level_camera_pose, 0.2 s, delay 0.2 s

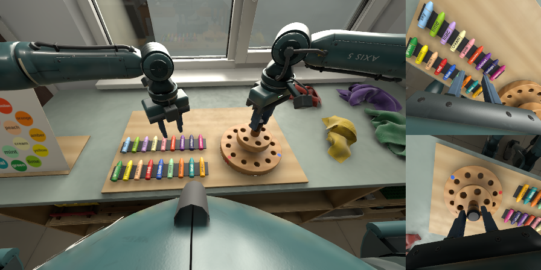R 167 313 325, -1 100 1, -84 0 -55, 34. L -95 346 322, 1 100 0, 88 0 48, 39. Base. Head -3 49. Camera 467, 0 75 66, 100 0 0
R542578331499600501416500445034 L476586330501600500588500548039 B500500500 E500500

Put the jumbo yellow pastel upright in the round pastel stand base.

R542578331499600500430500429014
